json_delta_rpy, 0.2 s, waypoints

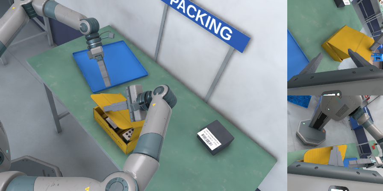R 526 -100 1031, -56 54 -63, 14 81 57, 0. L 600 91 963, 8 -65 -75, -28 -74 61, 110. Base. Camera 308 -636 1827, 37 52 -77, 89 -45 12

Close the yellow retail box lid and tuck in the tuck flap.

{"right": {"position": {"x": 0.0, "y": -0.1, "z": -0.3}, "rotation": {"roll": 0.2, "pitch": -0.1, "yaw": 0.1}}, "left": {"position": {"x": 48.4, "y": -46.9, "z": -10.3}, "rotation": {"roll": -14.9, "pitch": -5.8, "yaw": -14.8}}, "base": {"forward": 0.1, "left": -0.1, "turn_left": 0.0}}
